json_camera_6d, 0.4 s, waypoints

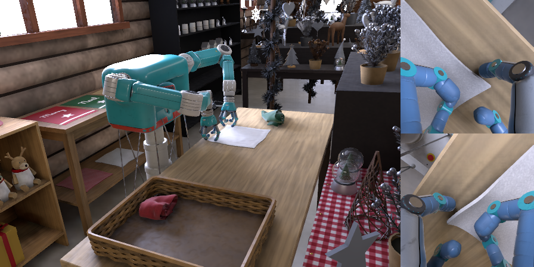R 54 27 1678, 15 94 32, 86 4 -51, 37, tips 0 -27 120, 19 0 91, 0 24 122, -19 0 91. L 157 -47 1848, -1 100 8, -87 -5 50, 35, tips 0 27 120, 19 0 91, 0 -22 122, -19 0 91. Base. Camera 1445, -7 -93 -36
{"right": {"position": [0.054, 0.027, 1.678], "rotation": [0.494, -0.351, 0.795, 0.857, 0.043, -0.514], "gripper": 0.037, "thumb": [0.000, -0.027, 0.120], "index": [0.019, 0.000, 0.091], "middle": [0.000, 0.024, 0.122], "ring": [-0.019, 0.000, 0.091]}, "left": {"position": [0.157, -0.047, 1.848], "rotation": [-0.501, 0.064, -0.863, -0.866, -0.049, 0.498], "gripper": 0.035, "thumb": [0.000, 0.027, 0.120], "index": [0.019, 0.000, 0.091], "middle": [0.000, -0.022, 0.122], "ring": [-0.019, 0.000, 0.091]}, "base": [0.000, 0.000, 0.000]}

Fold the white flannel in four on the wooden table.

{"right": {"position": [0.054, 0.032, 1.680], "rotation": [0.493, -0.348, 0.798, 0.859, 0.050, -0.509], "gripper": 0.033, "thumb": [0.000, -0.023, 0.117], "index": [0.019, 0.000, 0.091], "middle": [0.000, 0.024, 0.123], "ring": [-0.019, 0.000, 0.091]}, "left": {"position": [0.157, -0.042, 1.850], "rotation": [-0.498, 0.065, -0.865, -0.867, -0.056, 0.495], "gripper": 0.023, "thumb": [0.000, 0.018, 0.120], "index": [0.019, 0.000, 0.091], "middle": [0.000, -0.015, 0.122], "ring": [-0.020, 0.000, 0.091]}, "base": [0.000, 0.000, -0.001]}
